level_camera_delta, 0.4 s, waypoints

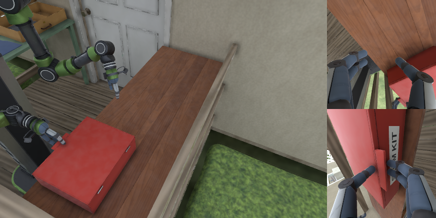R -457 866 572, 67 70 -24, -63 71 30, 26, tips 0 -22 145, 12 21 146, -12 20 146. L -235 792 858, 0 100 0, 42 0 -91, 63, tips 0 41 146, 12 -40 147, -12 -40 147. Base. Camera 973, 3 73 68, 100 -4 0

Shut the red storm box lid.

R489493504500500501533t500481500i500517500m500518500 L501500500500500500499t500500500i500500500m500500500 B500500500
